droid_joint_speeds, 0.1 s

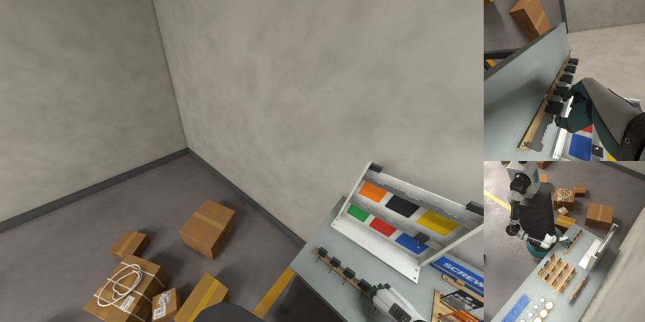R joints -15 39 89 -95 31 65, 420 -321 50, 63 -25 -73, 37 93 0, 20, tips 15 22 124, 15 72 126, 6 43 74, -10 40 66, -22 39 59. Torso joints 439. Base. Camera 69 33 751, 72 35 -60, 43 -90 0

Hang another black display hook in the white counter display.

[0.04, -0.04, -0.05, -0.01, 0.02, -0.03, 0.86, 0.000, 0.026, 0.000, 0.000, -0.029, 0.000, 0.000, 0.000, 0.000, 0.000, 0.000, 0.000, 0.000, 0.000, 0.000, 0.000, 0.000, 0.000, 0.00]
